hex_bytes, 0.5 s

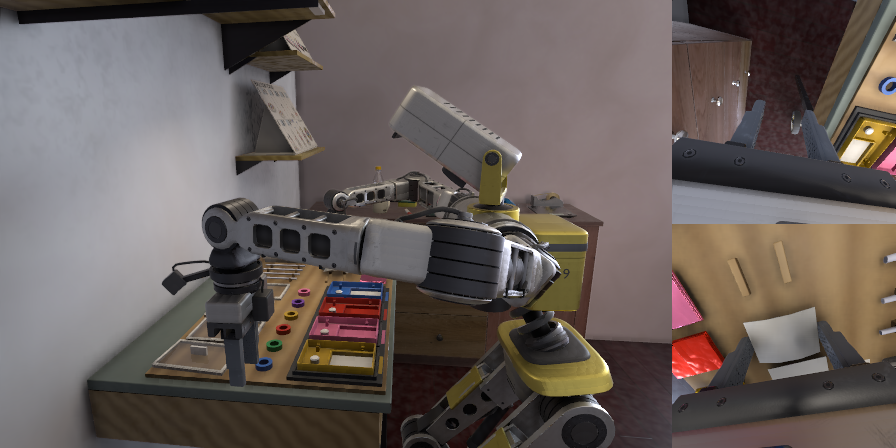R -4 449 1280, 0 100 0, -98 0 21, 78. L -137 341 554, 1 100 0, 15 0 99, 46. Base. Camera 479, 0 24 97, 100 2 0

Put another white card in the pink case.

B2D7015DA8317ED7E14A2800800800800800800952800800800
